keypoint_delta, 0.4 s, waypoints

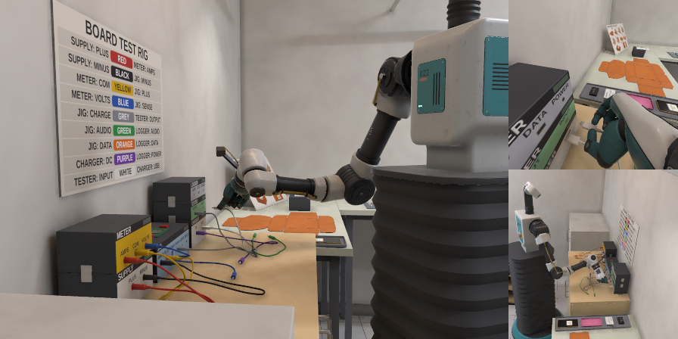R -111 232 1322, -57 82 10, 15 -1 99, 2, tips 17 34 106, 18 57 109, 6 45 63, -10 43 56, -22 42 51. Base. Camera 1198, 0 8 100, 100 1 0

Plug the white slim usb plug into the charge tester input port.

R489499503503502502501502494t500506498i501494497m500500500r500500500l500500500 B500500500
